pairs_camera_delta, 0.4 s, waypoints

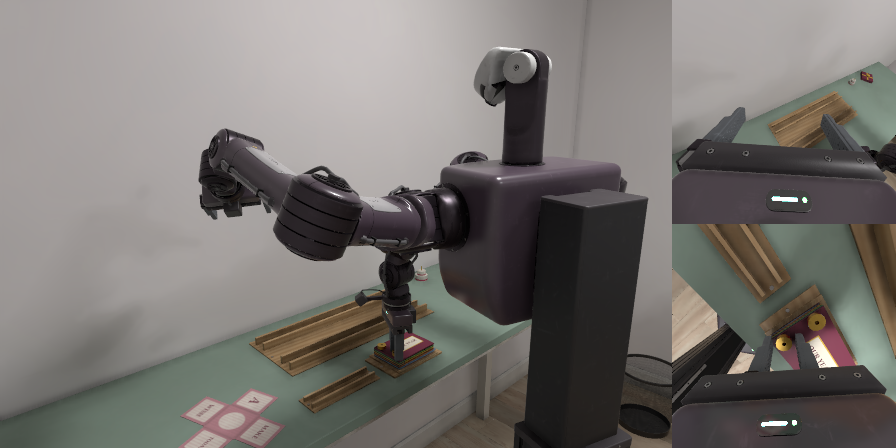R 150 315 1167, 3 97 25, -15 -24 96, 32. L -213 -30 1055, 0 33 94, 99 -12 4, 110. Base. Camera 648, -3 -97 -25

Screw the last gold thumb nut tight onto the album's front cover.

R: position x=+1 y=-1 z=+0 rotation rx=-1.7 ry=-49.4 rz=-12.8 | L: position x=+0 y=+0 z=+0 | base forward=+0 left=+0 turn_left=+0.0
